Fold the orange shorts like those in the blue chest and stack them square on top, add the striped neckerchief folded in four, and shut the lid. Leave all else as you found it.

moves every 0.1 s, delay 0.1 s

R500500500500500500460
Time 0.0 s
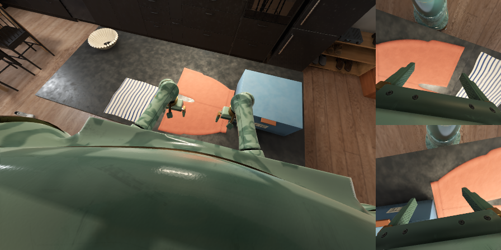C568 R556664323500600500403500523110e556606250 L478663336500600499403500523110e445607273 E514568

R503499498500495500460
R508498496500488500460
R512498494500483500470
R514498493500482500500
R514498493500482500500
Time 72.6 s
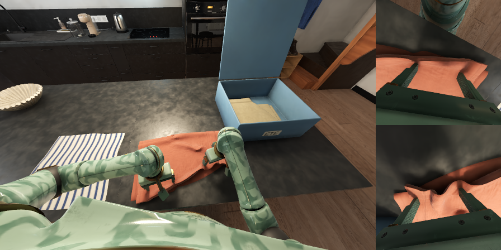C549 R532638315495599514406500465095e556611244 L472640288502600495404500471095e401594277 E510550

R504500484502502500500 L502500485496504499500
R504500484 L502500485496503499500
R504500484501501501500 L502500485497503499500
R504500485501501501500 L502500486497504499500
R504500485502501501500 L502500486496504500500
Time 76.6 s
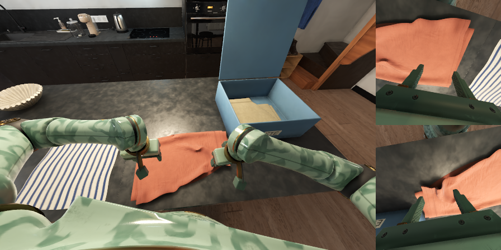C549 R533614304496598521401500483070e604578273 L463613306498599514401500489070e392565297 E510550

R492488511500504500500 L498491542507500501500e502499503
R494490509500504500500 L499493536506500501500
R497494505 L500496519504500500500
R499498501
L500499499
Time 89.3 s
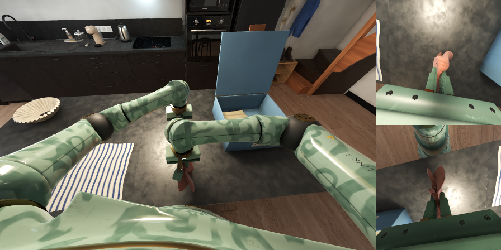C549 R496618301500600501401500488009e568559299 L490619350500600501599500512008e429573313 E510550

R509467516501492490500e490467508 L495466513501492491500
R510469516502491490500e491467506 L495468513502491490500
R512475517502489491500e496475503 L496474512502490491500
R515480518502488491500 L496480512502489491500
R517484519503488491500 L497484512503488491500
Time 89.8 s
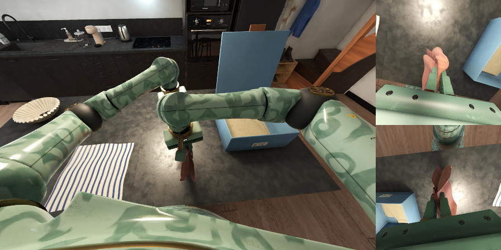C549 R501602309515599504405515473009e565544302 L488603357515599505595485527008e423566314 E510550

R517485520504488492500 L496485512504487492500
R516485520504488492500 L496485511504488492500
R515485520504488492500 L497485511504488492500
R515485520504488492500e503493500 L497485510504488492500
R515484521505487492500 L497484510505488492500
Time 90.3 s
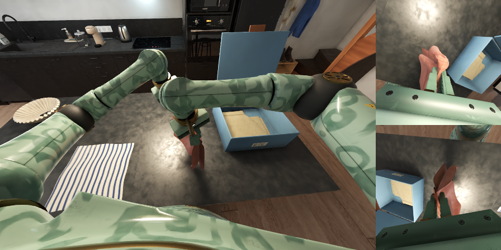C549 R509594320527595514416531455009e566536303 L486595363527595515584469545008e417566313 E510550

R515484521505487492500 L498484510505487492500
R515484522506488493500 L498484509505487493500
R515485522506488493500 L498485508506488493500
R514485522506487493500 L499484508506488493500
R514485524506487494500e510508499 L499485508506487494500
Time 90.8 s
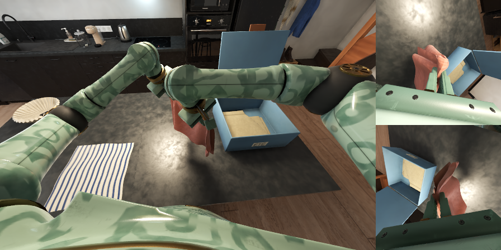C549 R517586332534589530433546441009e569533302 L484586368534589531566454559008e413566311 E510550

R515486526507486494500 L499486509506486494500
R516487527507486495500 L500486509507486495500
R515486527507486495500 L501485509507486495500
R515487527507486495500 L502487507507486495500
R514487528508486495500 L502486507507486496500
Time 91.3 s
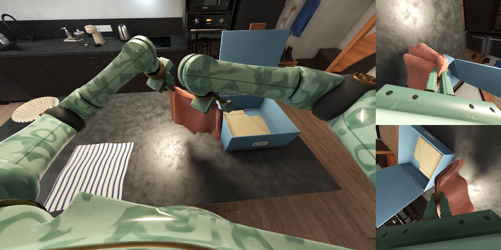C549 R525577345533581548454558433009e576538301 L484578373533581549545441567008e412565311 E510550

R513487529508486496500 L502486507507486496500e508502500
R512487529508485497500 L502486507508486496500
R512486529508485497500 L503487506508486497500
R511487528508486497500 L504487506508486498500
R510486529508486498500 L504486506508486498500
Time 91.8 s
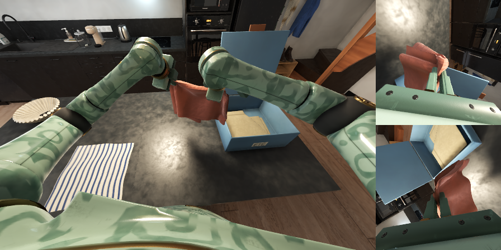C549 R532572361524572565476569432008e584548298 L485573377523572566524430568008e416567312 E510550

R509487528508486498500 L504487506508487498500
R506492518506490499500 L503491503505491499500
hold
hold
hold
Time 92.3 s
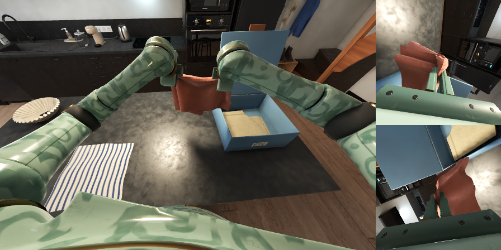C549 R535567372513564575490577436008e590549296 L486568380511564576510423564008e421567314 E510550

hold
hold
R500499499 L500499499
R499499498
hold
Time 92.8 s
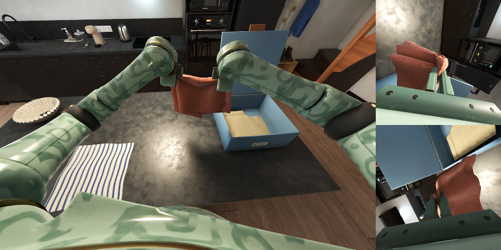C549 R535567372512564575490576436008e590549296 L486568380511564576510424564008e421567314 E510550

hold
hold
hold
hold
B501496501
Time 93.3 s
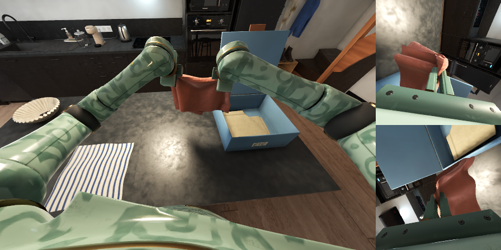C549 R535567372512564575490576436008e590549296 L486568380512564576510424564008e421567314 E510550

B502489503
B504481506
B505474508
B507468510
B508461512
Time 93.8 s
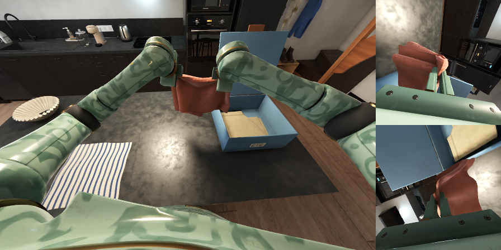C549 R535567372513564575490576436008e590549296 L486568380512564576510423564008e422567314 E510550

B509456513
B510450515
B512445516
B513441518
B513438519
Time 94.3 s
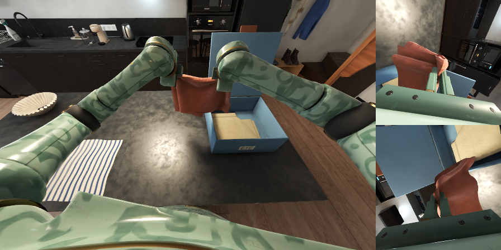C549 R535567372513564575490577436008e590549296 L487568380512564576510423564008e422567314 E510550

B514435520
B515433520
B515433520
B514432520
B514433520
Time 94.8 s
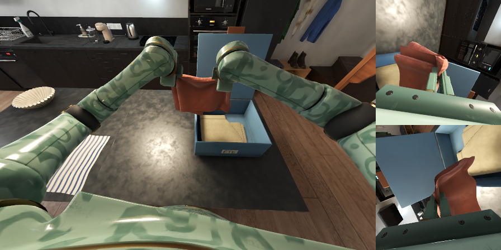C549 R535567372512564576489577436008e590549296 L486568380512564576510423564008e422567314 E510550

B514435520
B514438519
B513440518
B512444517
B511449515
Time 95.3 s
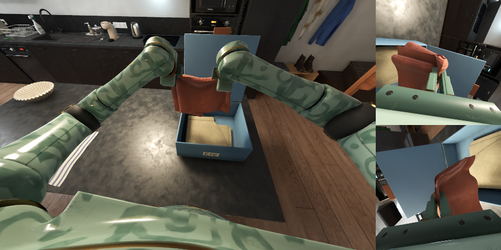C549 R535567372512564576489577436008e590549296 L486568380511564576510423564008e421567314 E510550

B510455513
B508460512
B507466511
B505473508
B504480506
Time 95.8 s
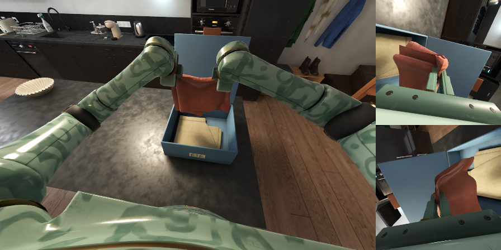C549 R535567372512564575489576436008e589549296 L486568380511564576511424564008e421567314 E510550

B502488504
B501494502
hold
hold
hold
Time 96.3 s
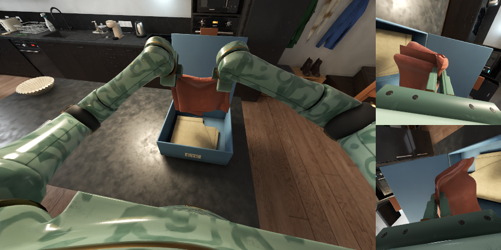C549 R535567372512564576489577436008e590549296 L486568380511564576510423564008e422567314 E510550

hold
hold
hold
hold
hold
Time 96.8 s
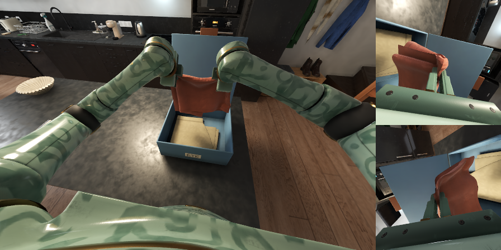C549 R535567372512564576489577436008e590549296 L486568380512564576510423564008e421567314 E510550

hold
hold
hold
hold
hold
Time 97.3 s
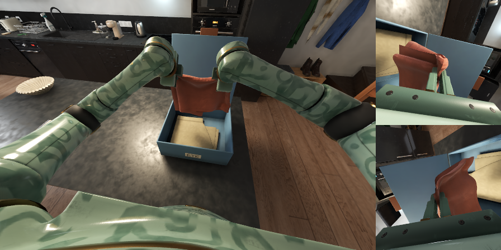C549 R535567372512564576489577436008e590549296 L486568380512564576510423564008e421567314 E510550

hold
hold
hold
hold
hold
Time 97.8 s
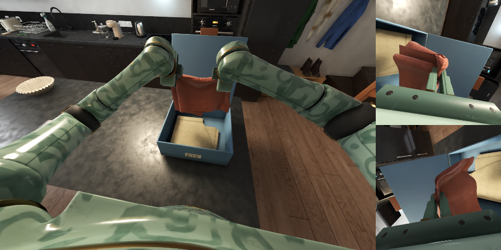C549 R535567372512564576489577436008e590549296 L486568380512564576510423564008e422567314 E510550

hold
hold
hold
hold
R500500501 L500500501
R502506510501500500500 L501506510501500499500
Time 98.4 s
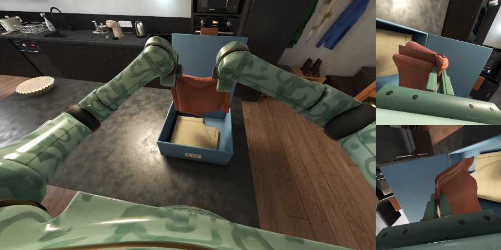C549 R535567372512564576489577436008e590549296 L486568380512564576510423564008e422567314 E510550

R504512519502500499500 L502512520502501499500
R505516525502500499500 L503516526502501499500
R505516526502500499500 L504515528502501499500
R504516526502500500500 L504515527503500500500
R504515525503500500500 L503514526503500500500
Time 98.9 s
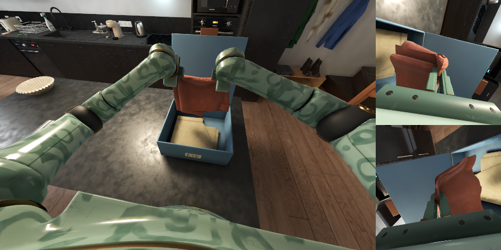C549 R537573382513563577490578438008e587551296 L488574390513563577510422562008e423568314 E510550

R504515525 L504515525
R504516524503500499500 L504515525502500499500
R503518522 L503517523503500499500
R503519519502500499500 L503519519
R503520517502499499500 L503521517502500500500
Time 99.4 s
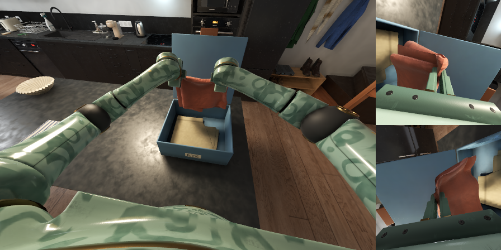C549 R539583395514560579489580441008e580554298 L490583403513560579510420559008e429568315 E510550

R504521516503499499500 L503521516502500499500
R504521516 L503520517503500499500
R503520516502500500500 L503520516
R501519511 L501519511
R500519505 L501518506
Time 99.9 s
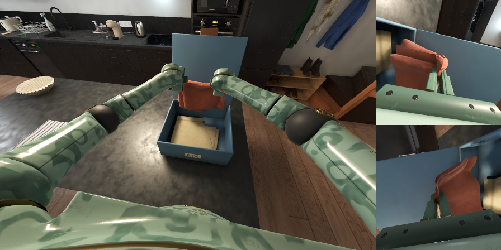C549 R540594404514558580490582443008e572557299 L491595413514558580510418557008e435569315 E510550

R500518502 L500518503
R501516502 L501517502
R500510501 L500510501
hold
R500499499
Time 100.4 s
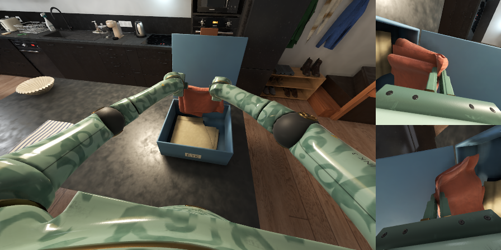C549 R541603407514557581490582443008e566560299 L492604415514558581510418557008e439570315 E510550

R500499498 L500499498
R499502494 L499502493
R498505489 L498505489500500500500
R498506486499500500500 L497506487499500500500
R498507486 L498507486
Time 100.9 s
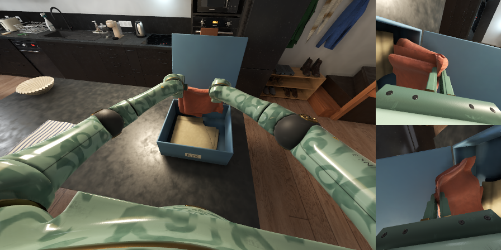C549 R540604405514557581490582443008e568561298 L491605413514558580510418557008e437572314 E510550

R498510486498500500500e509503498 L498509486498500500500
R498512487497500500500 L497513487497500500500
R498513487497500500500 L497513488497500501500
R497514487497500501500 L498514487497500501500
R497514487497500501500 L498514486497500500500
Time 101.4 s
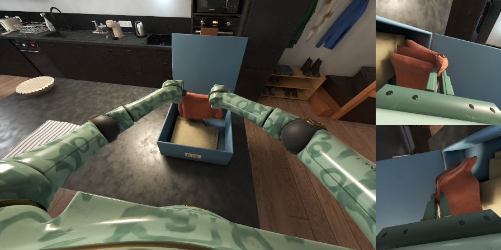C549 R539610398514561578490579440008e573564296 L490611407513561578510421560008e433576311 E510550

R498513486497500500500 L498513486497500500500
R498510485497500500500 L497511485497500500500
R498507483496500500500 L497507484497500500500
R497506483 L497506482497500501500
R497505483497500500500 L497505482497500501500
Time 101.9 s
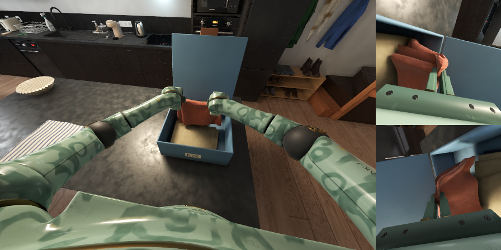C549 R538616390513566574489576435008e576568294 L489617399513566574511424565008e429580308 E510550

R497505482497500501500 L497505482497500500500
R497505484497500501500 L497505485497500500500
R498503490498500500500 L498503490
hold
hold
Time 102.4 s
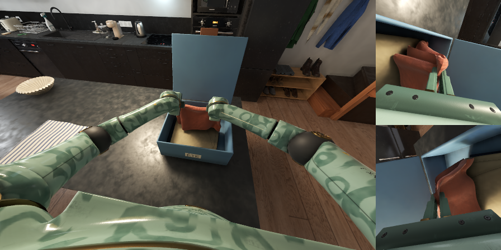C549 R537619383513569571488572432008e580570292 L487620391513569571512428568008e426583305 E510550

L500499500
R500499499
hold
hold
hold
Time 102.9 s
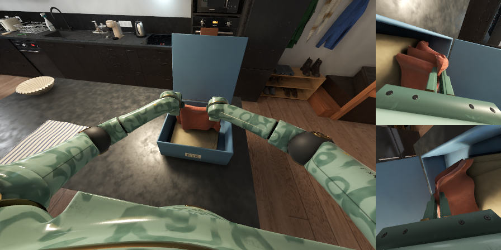C549 R536619383513569571488572432008e580570292 L487620391513569571512428568008e425583305 E510550

hold
L500498499
hold
hold
hold
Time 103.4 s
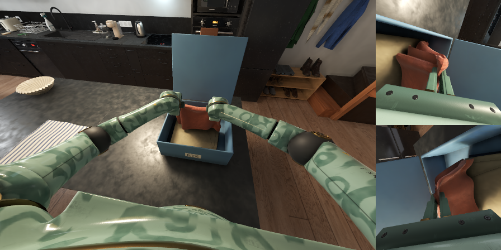C549 R536619383513569571488572432008e580570292 L487619391513569571512428568008e425583305 E510550

hold
hold
hold
hold
hold
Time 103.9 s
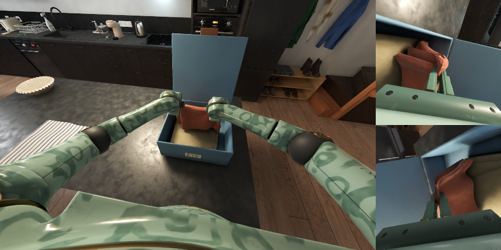C549 R536619383513569571488572432008e580570292 L487619391513569571512428568008e425583305 E510550

hold
hold
hold
R501499506 L501499506501500500500
R502499512502500500500 L503499512502500500500
